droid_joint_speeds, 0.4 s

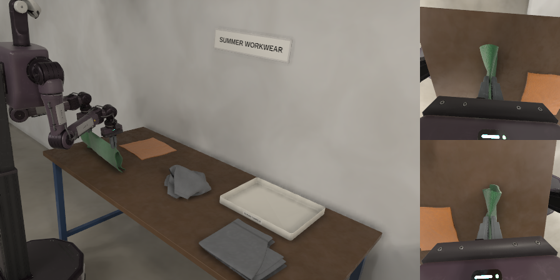R joints 1 7 -27 103 37 -96 82, 440 -132 942, 11 0 -99, -99 3 -11, 5. L joints -2 3 -14 104 15 -96 -92, 451 165 943, 10 0 -99, 99 -3 10, 5. Torso joints 900. Base. Camera -569 -1798 1757, 68 63 -36, 70 -71 8

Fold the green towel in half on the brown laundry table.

[-0.47, 0.04, -0.06, 0.23, 0.09, 0.59, -0.01, 1.00, -0.49, 0.06, -0.02, 0.25, 0.02, 0.56, 0.02, 0.94, 0.000, 0.000, 0.000, 0.000]
